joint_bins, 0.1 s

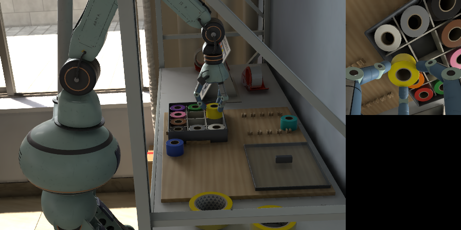R joints 11 12 116 2 44 -123, 400 -79 105, 0 0 -100, -34 94 0, 49, tips 0 -32 146, 28 16 146, -28 16 146. Torso joints 281. Base. Camera -1 -1599 736, 15 91 -39, 98 -19 -5

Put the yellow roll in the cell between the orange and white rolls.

128 129 129 128 126 128 61 128 128 128 128 128 128 128 128 128 128 128 128 128
